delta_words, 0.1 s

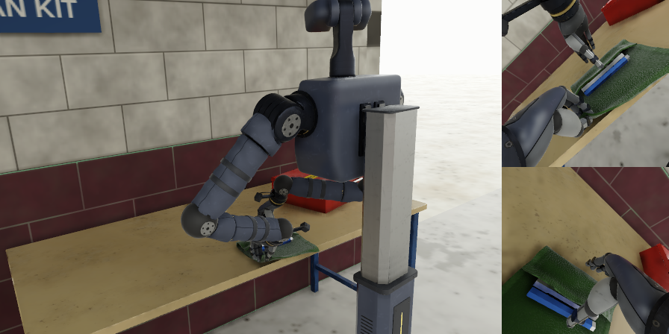R 37 639 1458, 4 100 -5, -55 7 83, 96, tips 15 -12 123, 21 106 124, 4 106 126, -13 107 122, -28 101 104. L 24 672 1293, -10 97 21, 39 23 -89, 0, tips 17 -45 123, 24 -56 126, 4 -54 124, -12 -50 122, -28 -51 109. Base. Camera 697, -1 25 97, 100 4 0

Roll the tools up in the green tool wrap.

R down 13 away 1 tipnear 1 tipright 1t500500501i500500500m500500500r500500500l499503498 L right 0 open 1t502476488i496517493m501506497r500499500
